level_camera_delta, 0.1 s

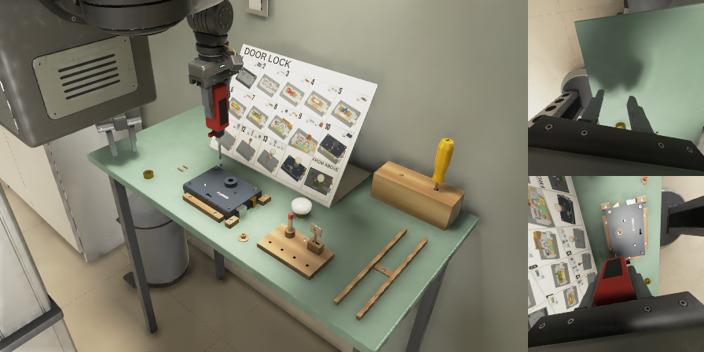R -110 450 917, 0 100 0, -62 0 -79, 42. L -379 614 1011, 0 100 0, 89 0 47, 41. Base. Camera 659, 0 57 82, 100 0 0

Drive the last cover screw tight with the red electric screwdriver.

R529492473500503500490 L500500499 B500500500
